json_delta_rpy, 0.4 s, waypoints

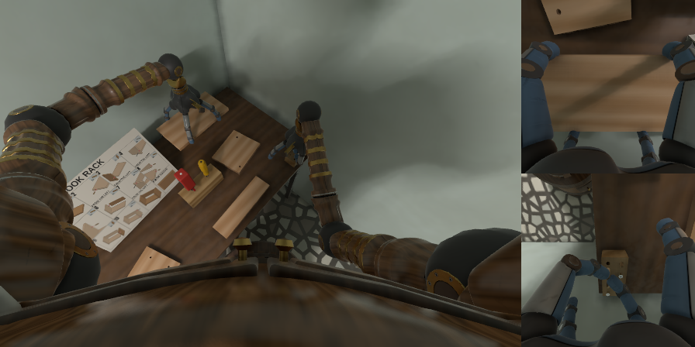R 597 -148 86, 0 0 -100, 100 9 0, 1, tips 0 -10 162, 116 0 177, 0 11 161, -116 0 177. L 746 326 138, 1 0 -100, -100 -9 -1, 195, tips 0 121 170, 117 5 173, -8 -115 173, -116 -7 173. Base. Camera 99 4 949, 42 1 -91, 2 -100 0

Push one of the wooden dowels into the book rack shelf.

{"right": {"position": {"x": 0.3, "y": 0.0, "z": 0.0}, "grip": 0.00, "thumb": {"thumb_x": 0.0, "thumb_y": 20.5, "thumb_z": -19.1}, "index": {"index_x": -0.5, "index_y": 0.0, "index_z": 0.2}, "middle": {"middle_x": -0.8, "middle_y": -28.9, "middle_z": -28.7}, "ring": {"ring_x": 0.2, "ring_y": 0.0, "ring_z": -0.6}}, "left": {"position": {"x": -0.1, "y": -0.2, "z": 70.2}, "rotation": {"roll": -0.1, "pitch": 0.3, "yaw": 0.0}, "thumb": {"thumb_x": -6.0, "thumb_y": -34.0, "thumb_z": 9.0}, "index": {"index_x": -41.0, "index_y": -29.0, "index_z": 7.0}, "middle": {"middle_x": 32.2, "middle_y": 36.5, "middle_z": 6.2}, "ring": {"ring_x": 39.0, "ring_y": 32.0, "ring_z": 6.0}}}
